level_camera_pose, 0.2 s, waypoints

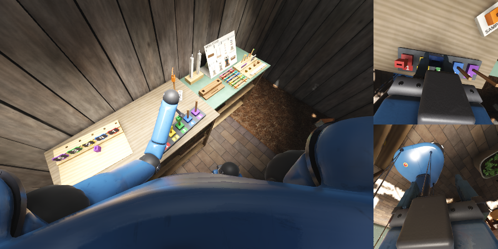R 186 793 82, 0 100 1, 99 0 14, 94. L -125 655 439, -25 94 25, 72 1 70, 34. Base. Camera 1648, 0 88 48, 100 0 0
R546698271500600501599500514094 L469664360475594525572501570034 B500500500

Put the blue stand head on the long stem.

L481661365476594525572500570023
